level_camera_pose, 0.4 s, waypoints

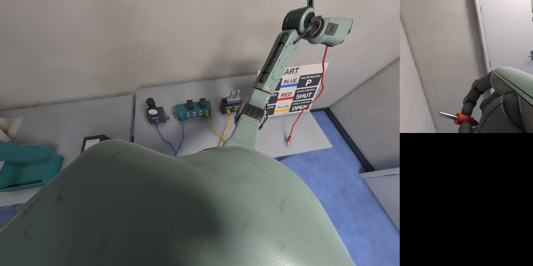R 542 329 625, 48 60 63, 87 -24 -43, 1, tips 23 41 128, 29 69 131, 8 54 75, -13 52 68. Base. Camera 1617, 0 90 44, 100 0 0
R636582406548560563587476457001t500500500i500500500m500500500r500500500 B500500500

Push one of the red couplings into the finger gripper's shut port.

R638580408549559564586476456000t504515493i498485491
